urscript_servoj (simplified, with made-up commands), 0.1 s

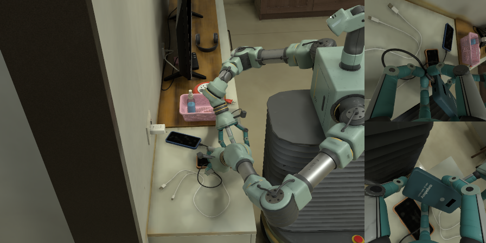R joints 68 35 -81 103 131 -79 51, 396 -16 131, -34 59 -73, 86 51 1, 76, tips 0 -49 146, 43 22 148, -36 19 148. L joints 72 44 -93 118 -142 50 11, 501 56 117, 39 -57 -73, 33 -65 69, 6, tips 0 13 133, 8 -6 132, -8 -7 132. Torso joints 49. Base. Camera 507 1217 1280, 6 -77 -63, -100 -2 -7
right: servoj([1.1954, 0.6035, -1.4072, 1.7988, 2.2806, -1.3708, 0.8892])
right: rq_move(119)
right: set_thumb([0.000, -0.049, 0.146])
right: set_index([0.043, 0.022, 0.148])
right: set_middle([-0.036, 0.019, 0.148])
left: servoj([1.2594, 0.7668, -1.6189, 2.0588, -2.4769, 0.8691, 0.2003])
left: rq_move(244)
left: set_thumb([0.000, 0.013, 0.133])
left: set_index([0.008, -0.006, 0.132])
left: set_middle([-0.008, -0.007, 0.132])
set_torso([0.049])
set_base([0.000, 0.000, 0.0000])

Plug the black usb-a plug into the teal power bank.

right: servoj([1.1954, 0.6046, -1.4062, 1.8002, 2.2804, -1.3700, 0.8882])
right: rq_move(145)
right: set_thumb([0.000, -0.042, 0.146])
right: set_index([0.028, 0.017, 0.146])
right: set_middle([-0.019, 0.012, 0.145])
left: servoj([1.2684, 0.7605, -1.6235, 2.0630, -2.4761, 0.8878, 0.2013])
left: rq_move(255)
left: set_thumb([0.000, 0.008, 0.130])
left: set_index([0.005, -0.003, 0.129])
left: set_middle([-0.005, -0.003, 0.129])
